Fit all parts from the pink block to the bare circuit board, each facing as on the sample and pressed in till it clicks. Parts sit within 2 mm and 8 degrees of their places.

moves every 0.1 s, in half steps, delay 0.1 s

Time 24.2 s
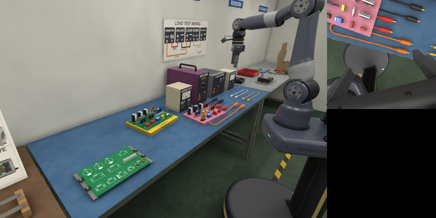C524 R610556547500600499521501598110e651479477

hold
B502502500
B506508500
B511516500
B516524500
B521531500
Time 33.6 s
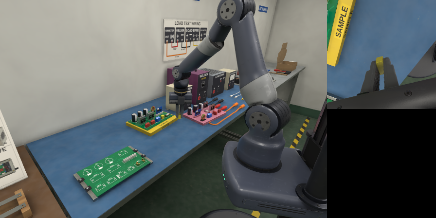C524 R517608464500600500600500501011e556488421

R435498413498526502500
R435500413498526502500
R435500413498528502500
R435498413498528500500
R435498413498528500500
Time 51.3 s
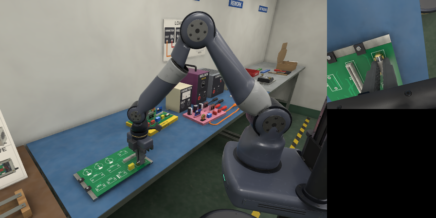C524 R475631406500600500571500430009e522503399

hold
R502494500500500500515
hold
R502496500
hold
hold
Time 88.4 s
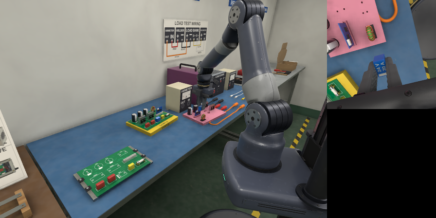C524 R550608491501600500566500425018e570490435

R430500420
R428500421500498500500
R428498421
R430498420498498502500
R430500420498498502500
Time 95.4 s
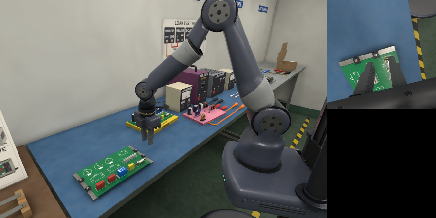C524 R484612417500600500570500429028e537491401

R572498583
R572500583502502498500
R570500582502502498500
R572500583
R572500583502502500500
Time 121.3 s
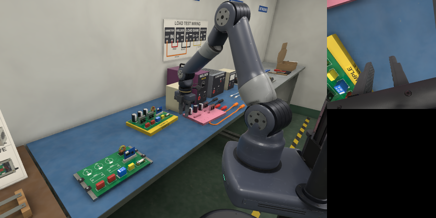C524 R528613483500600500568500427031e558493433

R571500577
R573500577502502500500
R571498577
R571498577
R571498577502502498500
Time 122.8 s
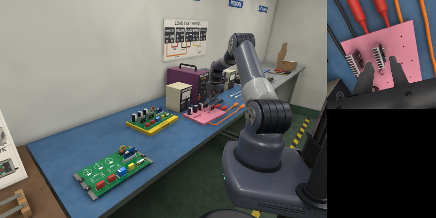C524 R582617541500600500565500424031e583519466

R500500498
hold
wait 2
R497498496
hold
R497498496
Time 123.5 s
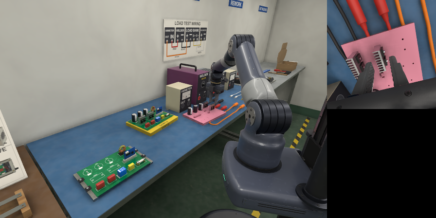C524 R582618542500600500565500424031e583519467

hold
hold
hold
R500518498
R498536500
R498540500
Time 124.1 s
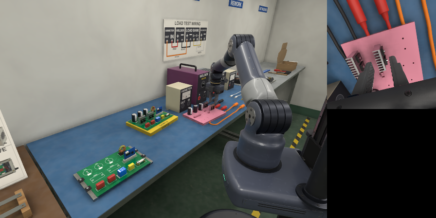C524 R582619541500600500565500424031e583520467

R498532500
R500524498
R500514498
hold
hold
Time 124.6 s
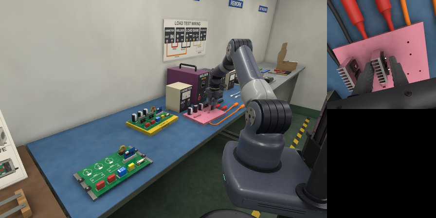C524 R582628542500600500565500424031e583524470

hold
R500498498500500500469
hold
hold
hold
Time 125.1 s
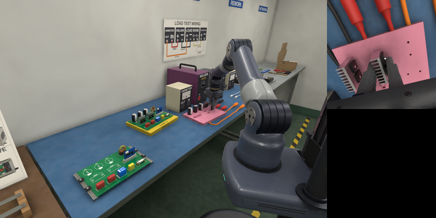C524 R581628542500600500565500424019e583524470

hold
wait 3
R500476498
R500448498
R495420495
R487408484
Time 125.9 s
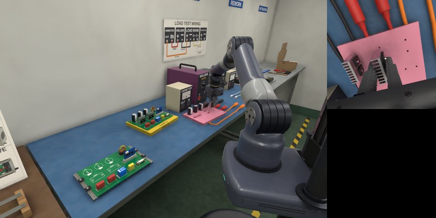C524 R581621541500600500565500424018e583522468

R465426459
R443452436498498500500
R429476423
R426490419500498500500
R426496419
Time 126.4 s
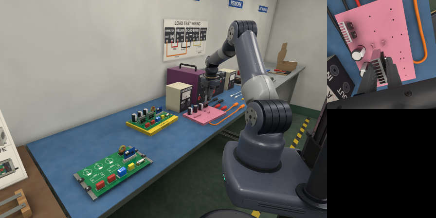C524 R568606527500600500566500425018e578506456

R426498419
R426500419498498500500
R426498417
R426498419
R426498419500498502500
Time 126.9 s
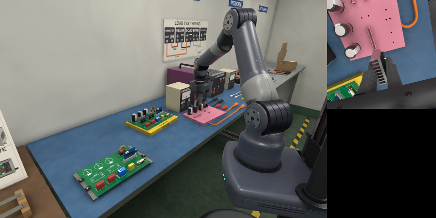C524 R548606505501600500567499426018e569496443

R426500421
R426498419
R428498419
R428498421500498500500
R426500419
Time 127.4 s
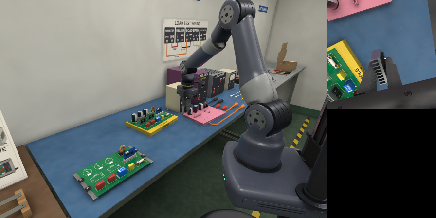C524 R527606483500600500568500426018e561491431

R428500421498498502500
R428500421
R426498421
R426498419
R426498419498498500500
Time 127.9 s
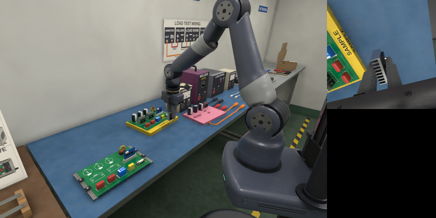C524 R505606459500600500569500427018e551489419

R428498421
R428500421
R428500421500498502500
R428498421
R428498419498498500500
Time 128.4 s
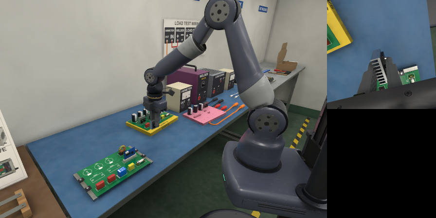C524 R486606439500600501570500428018e543490412

R428498421
R426500419
R426500421500498502500
R431500422
R430500420
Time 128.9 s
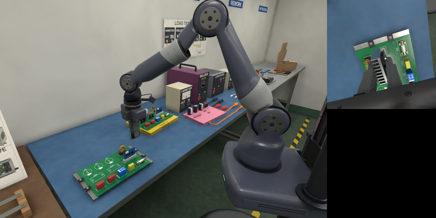C524 R466606417500600501571500429018e532495403

R431508422498498500500
R433522426
R450546445
R470566466
R488564488
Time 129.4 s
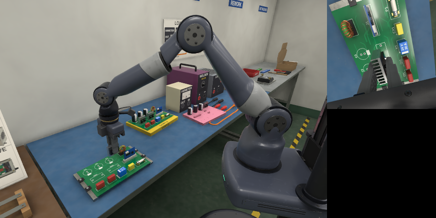C524 R449614398501600500571499430018e519505394

R497550496
R502526502
hold
hold
hold
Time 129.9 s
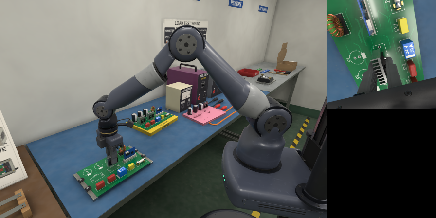C524 R448623397500600500571500430018e514511394

hold
hold
R504498501
R505498503
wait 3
R502508498
R501518496
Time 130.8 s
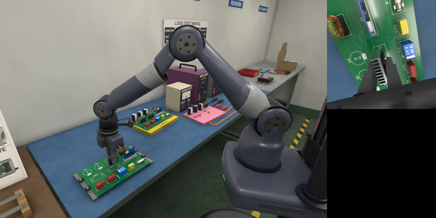C524 R448623398500600500571500430018e514511394

R500518498
R502514502
R507506507
R512506510
R507510505
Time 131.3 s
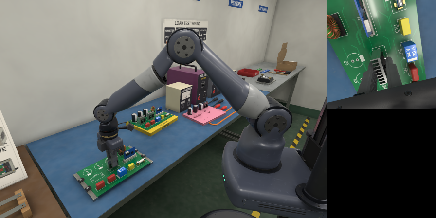C524 R448627398500600500571500430018e512513394

R504514501
R502518500
R502526500
R502526500
hold
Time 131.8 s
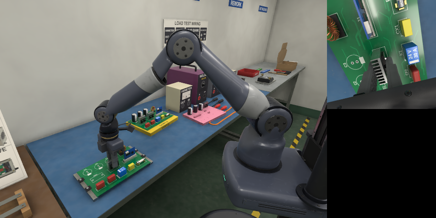C524 R448628398501600500571499430018e511514394

hold
R504510501
R504496501
R504494501
hold
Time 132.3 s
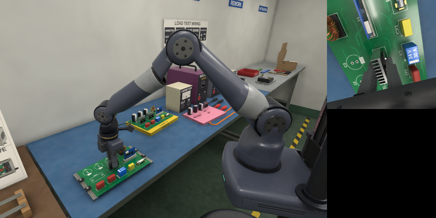C524 R448628398501600499571499430018e512514394

hold
R502494502500500502513
hold
hold
R502498500
hold
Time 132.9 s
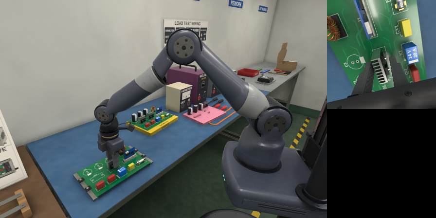C524 R448628398500600500571500430031e512513394

hold
hold
R502468502
R505438505
R525432528
R545444553
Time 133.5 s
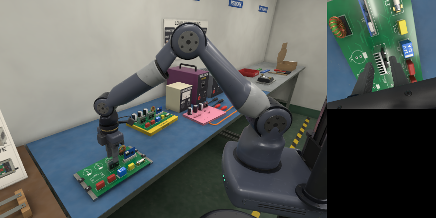C524 R451618400500600500571500430031e517507395

R556466572
R564484581502502500500
R568494584
R568498584
R568500584
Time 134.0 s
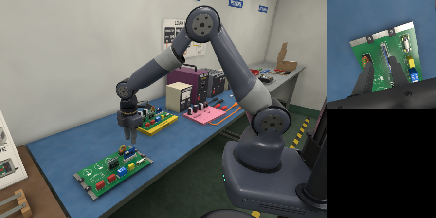C524 R467613421500600500571500429031e529498405

R568498584500502500500
R568498584
R568500584
R567500584502502498500
R566498582
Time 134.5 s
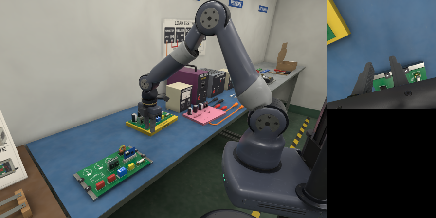C524 R484613442500600500570500429031e537495413

R566498582
R568500582500502500500
R568500582
R568498584
R566498582
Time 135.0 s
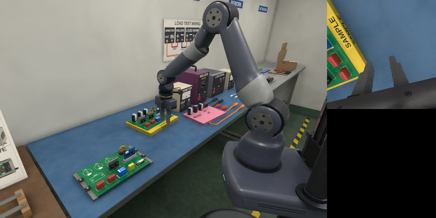C524 R503613465500600499569500428031e545494424

R566500582502502500500
R568500584
R568500584
R566500582502502498500
R566498582
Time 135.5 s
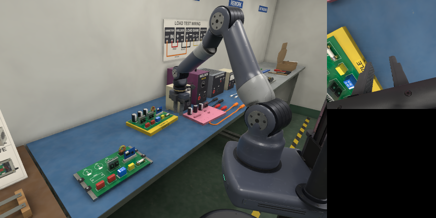C524 R521613488500600500568500427031e554496435

R566498580
R568498582500502500500
R568500580
R566500580
R566498582502502500500
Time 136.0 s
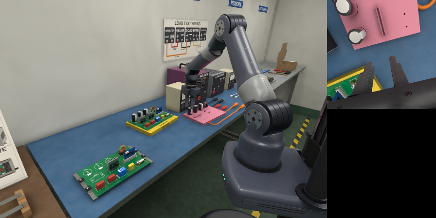C524 R539613510500600499567500426031e562501447

R566498582
R568500582
R566500580
R566500580502502498500
R566500580
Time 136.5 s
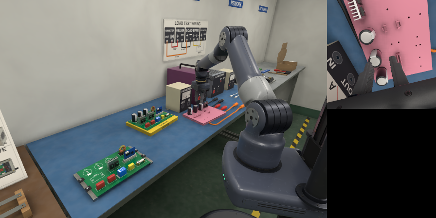C524 R559613536500600500566500425031e572514462

R563506577500502500500
R556512568
R541520550
R525522530
R512514512
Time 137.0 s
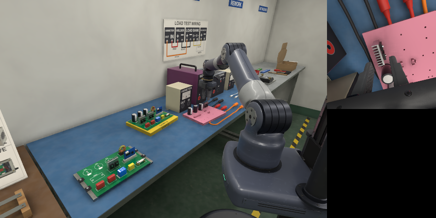C524 R572617551500600499566499424031e578528471

hold
hold
hold
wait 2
R497500496
R495500495
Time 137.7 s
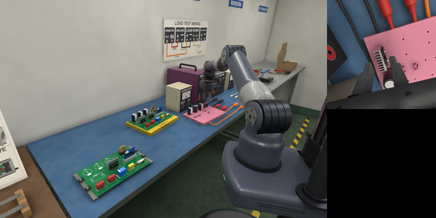C524 R573618552500600500565500424031e579531473

R497498496
hold
hold
R500518498
R500536498
R500540498
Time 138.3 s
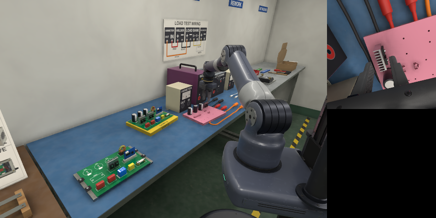C524 R573621552500600500565500424031e578533473

R500532498
R499522496
R500514498
hold
R502500498
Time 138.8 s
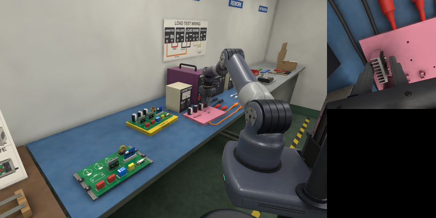C524 R572628552500600500565500424031e578536475

hold
hold
R500498498500500500469
hold
hold
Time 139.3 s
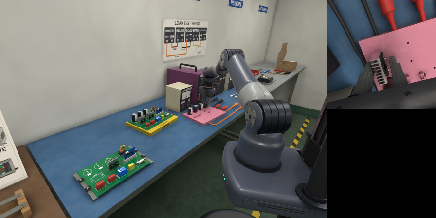C524 R573628552500600500565500424026e578535475

hold
hold
hold
R500474498
R500448498
R497422494
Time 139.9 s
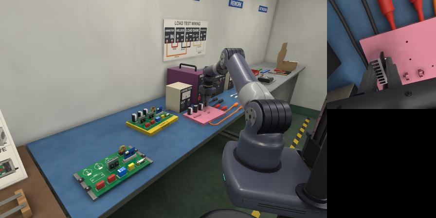C524 R573624552500600500565500424018e578534474

R490412486
R467424461
R447448436
R436474421500498500500
R434490418
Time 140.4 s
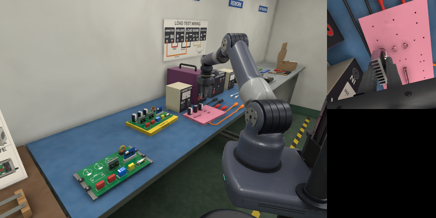C524 R564607542500600500566500424018e575518465

R433496414
R433498416500498500500
R432498416
R431498414
R433498416
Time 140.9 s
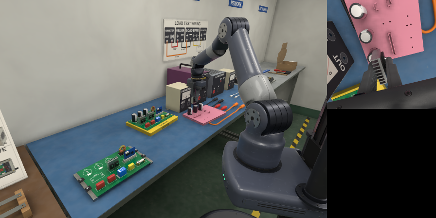C524 R545606519500600501567500425018e567503451

R433498416
R434500418498498500500
R432498416
R432498416
R433498416500498502500
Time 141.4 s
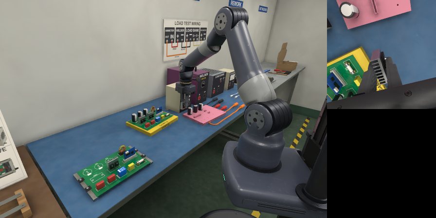C524 R525606494501600500567499426018e558495436

R433500416
R433500416
R434498418
R434498418498498500500
R433498416
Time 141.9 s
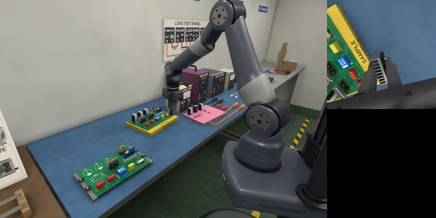C524 R508606473500600501568500427018e552492427

R433500416
R434500418
R433498416498498502500
R434498418
R433498416
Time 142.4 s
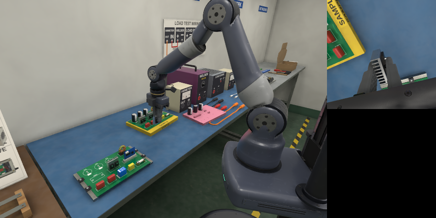C524 R489606450500600500569500428018e544491417

R433500416500498500500
R434498418
R434500418
R434498418
R434498418498498500500
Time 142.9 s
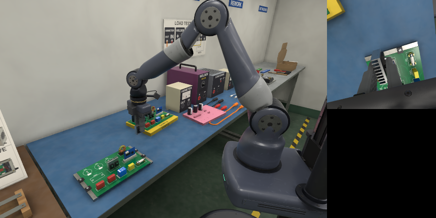C524 R471606427501600501570500428018e534494407

R433498416
R434500418
R436498417
R433498416498498502500
R434502418
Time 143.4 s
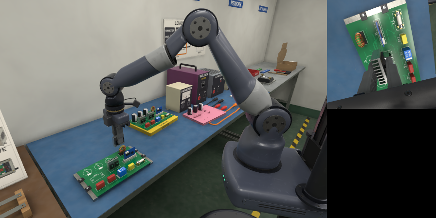C524 R452606404501600500571500429018e523501398

R436510421
R441522425
R456546444
R474566468500498502500
R490564487
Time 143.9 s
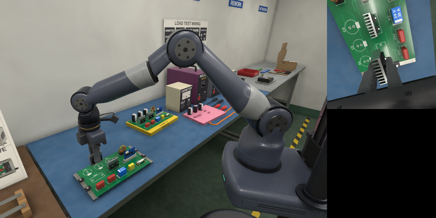C524 R436614386501600500571500430018e512514388

R500548498
R502524502
hold
hold
R502498502
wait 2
R505498503
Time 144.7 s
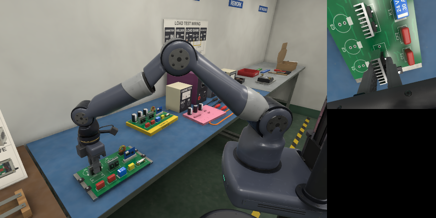C524 R435623385500600500572500430018e507520387

hold
R505498503
hold
hold
hold
R500508500
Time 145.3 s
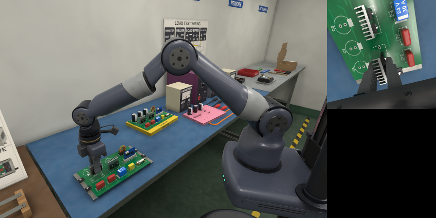C524 R436623385500600500572500430018e508519387

R500518498
R500520498
R502512500
R507506507
R512504510
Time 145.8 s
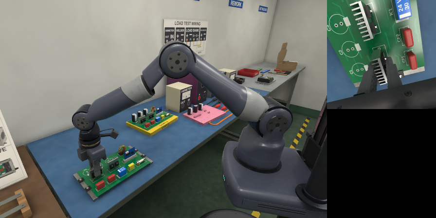C524 R435627385500600500572501430018e506522387

R507510505
R502516502500500498500
R500520502
R500526500
hold
